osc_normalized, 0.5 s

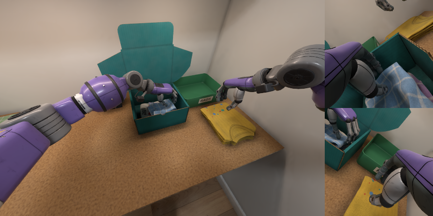R 504 -250 163, 1 1 -100, 94 34 2, 36, tips 15 22 124, 21 73 125, 4 72 125, -13 73 122. L 598 -37 76, 9 -30 -95, -28 91 -32, 27, tips 15 -26 124, 21 -68 125, 4 -68 125, -12 -69 122. Base. Head 0 46. Camera 187 0 461, 70 0 -72, 0 -100 0

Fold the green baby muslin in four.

[0.000, 0.000, 0.000, 0.000, 0.000, 0.000, 0.26, 0.000, 0.000, 0.000, 0.000, 0.000, 0.000, 0.000, 0.000, 0.000, 0.000, 0.000, 0.000, -0.020, 0.024, 0.212, 0.055, 0.015, 0.028, 0.15, -0.001, 0.035, 0.000, 0.000, -0.036, 0.000, 0.000, -0.037, 0.001, 0.000, -0.036, 0.000, 0.000, 0.000, 0.000, 0.000, 0.000]
